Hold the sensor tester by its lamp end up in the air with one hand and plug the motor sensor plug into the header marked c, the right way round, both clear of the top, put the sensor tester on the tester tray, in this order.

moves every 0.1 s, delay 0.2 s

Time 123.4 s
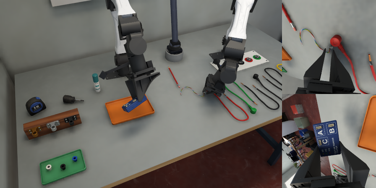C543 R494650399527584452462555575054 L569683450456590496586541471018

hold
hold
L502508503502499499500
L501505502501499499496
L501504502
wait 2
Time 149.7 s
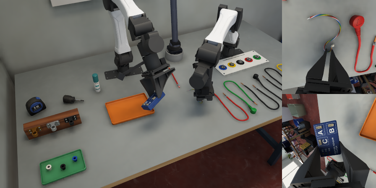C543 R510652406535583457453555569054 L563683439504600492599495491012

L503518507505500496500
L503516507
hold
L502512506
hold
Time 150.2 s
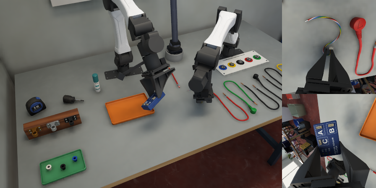C543 R510652406535583457453555569054 L563685440505600494599494491012

L502512506503499497508
L502513506
L502514506504500496516
hold
L499514507504500498508
hold
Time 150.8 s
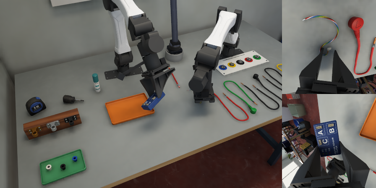C543 R510652406535583457453555569054 L564685440507600494599493491030

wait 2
L496497500500500507500
L496481494496500516500
L494478492496500527500
L491479493496501538480
L490478490494501545500
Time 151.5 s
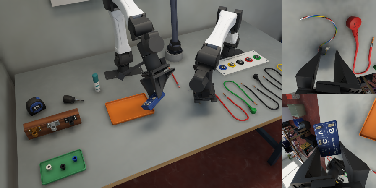C543 R510652406535583457453555569054 L565685439506600493599493492037

L489481490492503547500
L487486492492505543500
L484488494492506536500
L484488494492506527500
hold
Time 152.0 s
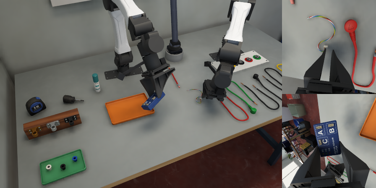C543 R510652406535583457453555569054 L567682440467594493594533496017

L488486494
hold
L494486494494503506500
L492481490493503505500
L489476486491503505500
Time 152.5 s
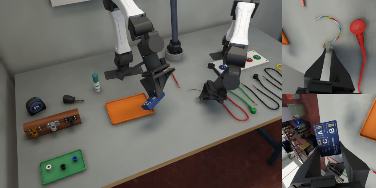C543 R510652406535583457453555569054 L564682439449585491586551491017

L488483486493503504500
L490493487495502503500
L492502493498502502500
L494509498501502501500
L495511500
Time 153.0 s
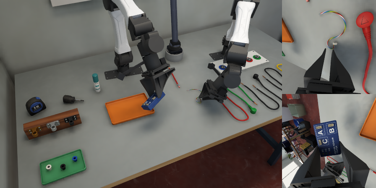C543 R510652406535583457453555569054 L562679436446583488584553488017

hold
hold
hold
L499494498498500501500
L503488497497499501500
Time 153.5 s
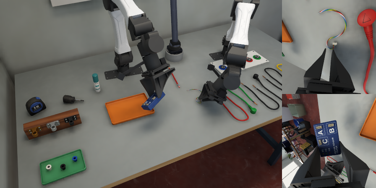C543 R510652406535583457453555569054 L562681436447584489584552488017

L504489501498499501500
L505493505499499501500
L504496508500499500500
L505499509501499500500
L503499506
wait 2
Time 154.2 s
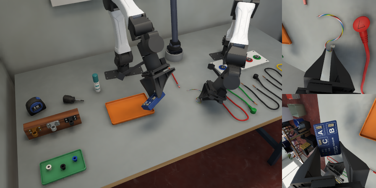C543 R510652406535583457453555569054 L563682438447584490585552490017

hold
L502491496
L503491495
L503496496499499501500
L504502497500499500500
L503506498501499500500
L503509499502499500500
L503511499503499499500
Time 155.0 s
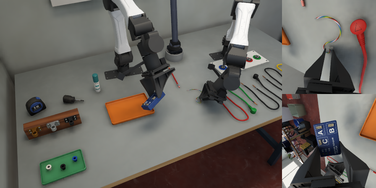C543 R510652406535583457453555569054 L564683439448585491585552491017

L503512499
L503512499
hold
hold
L502503496500499500500
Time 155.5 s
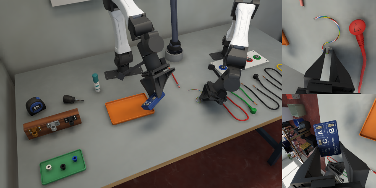C543 R510652406535583457453555569054 L564684439448585492585552492017

L501499493499499501500
L501498493
hold
L501503495500499500500
L502507497501499500500
L502508498502499500500
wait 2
L501503498501500500495
L500500498500500500500
L499499498
L499500498
L500505499501500500500
L500509500502500499500
L501511500
hold
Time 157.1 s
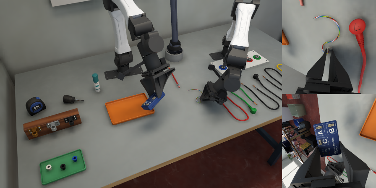C543 R510652406535583457453555569054 L564684439448585492585552491012

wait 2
L501510500
L501511500503500499503
L501511500503500499503
L502512500503500499495
hold
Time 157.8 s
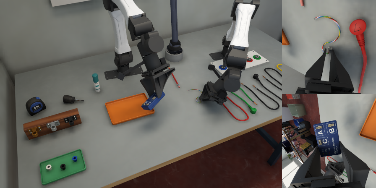C543 R510652406535583457453555569054 L564684439447585492585552492015

L502511500502500499497
hold
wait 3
L500503497500502493500
L498497494499503487500
L498496493499505480500
